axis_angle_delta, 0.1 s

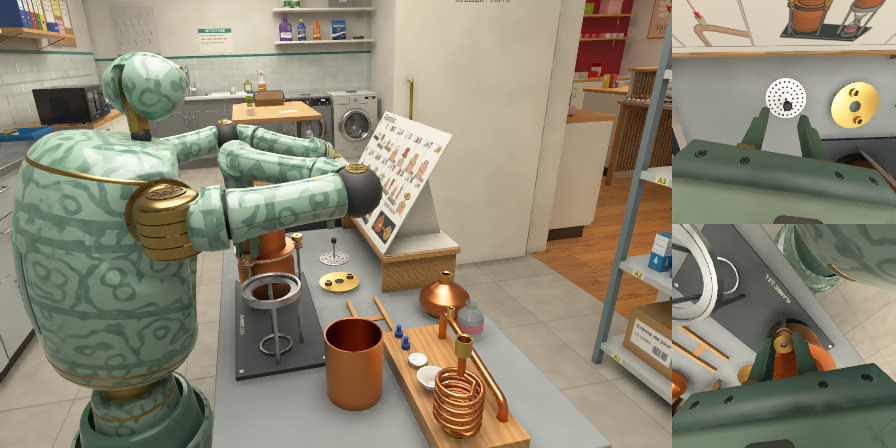R 285 -58 170, 0 0 -100, -64 77 0, 26. L 608 98 120, 12 -8 -99, -57 -82 0, 40. Base. Camera -23 -925 582, 50 79 -36, 84 -54 -3

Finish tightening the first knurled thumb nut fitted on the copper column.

right position: 0.1 0.0 0.1; rotation: 0.00 0.00 -1.00 31.6; gripper: 1.2
left position: 0.0 0.0 0.0
